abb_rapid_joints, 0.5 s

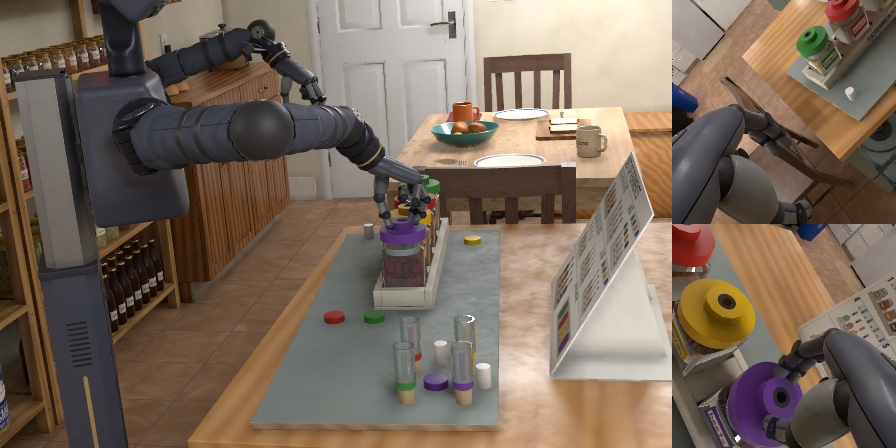R joints 109 64 -114 124 59 -58 61, 510 -239 172, 2 -2 -100, 99 15 1, 35, tips 14 22 124, 24 71 125, 6 72 126, -10 43 56, -22 42 51. L joints 141 88 -124 104 111 -71 -24, 461 411 286, 1 0 -100, -76 64 -1, 56, tips 16 -11 124, 23 -82 126, 6 -82 125, -10 -40 66, -21 -39 59. Torso joints 676. Base. Camera 28 -1897 669, 20 94 -28, 97 -23 -8
T_ROB_R: MoveAbsJ [108.7,63.8,-113.9,123.5,59.1,-58.4,61.0], vmax, fine, tool0;
T_ROB_R: g_MoveTo 35.0;
T_ROB_R: Set_thumb [13.6,21.6,124.1];
T_ROB_R: Set_index [23.9,70.8,125.2];
T_ROB_R: Set_middle [6.4,72.2,125.6];
T_ROB_R: Set_ring [-10.5,42.9,56.3];
T_ROB_R: Set_little [-21.8,41.9,51.1];
T_ROB_L: MoveAbsJ [141.1,87.5,-124.3,103.6,110.7,-71.3,-24.4], vmax, fine, tool0;
T_ROB_L: g_MoveTo 55.7;
T_ROB_L: Set_thumb [15.6,-11.3,124.4];
T_ROB_L: Set_index [23.3,-81.9,125.5];
T_ROB_L: Set_middle [6.2,-82.1,125.4];
T_ROB_L: Set_ring [-9.7,-40.3,66.3];
T_ROB_L: Set_little [-21.0,-39.1,59.3];
Set_torso [676.3];
Set_base [0.0,0.0,0.0];

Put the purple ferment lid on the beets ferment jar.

T_ROB_R: MoveAbsJ [104.1,43.4,-109.1,115.7,65.0,-99.8,123.6], vmax, fine, tool0;
T_ROB_R: g_MoveTo 20.2;
T_ROB_R: Set_thumb [19.6,55.4,113.1];
T_ROB_R: Set_index [22.2,54.1,121.1];
T_ROB_R: Set_middle [5.8,53.9,119.1];
T_ROB_R: Set_ring [-10.7,43.2,56.1];
T_ROB_R: Set_little [-21.1,41.1,51.9];
T_ROB_L: MoveAbsJ [141.2,87.4,-124.2,103.5,110.8,-71.5,-24.3], vmax, fine, tool0;
T_ROB_L: g_MoveTo 55.6;
T_ROB_L: Set_thumb [16.1,-11.3,124.3];
T_ROB_L: Set_index [22.9,-81.9,125.5];
T_ROB_L: Set_middle [6.3,-82.0,125.3];
T_ROB_L: Set_ring [-9.8,-40.4,65.8];
T_ROB_L: Set_little [-20.8,-39.1,59.4];
Set_torso [674.3];
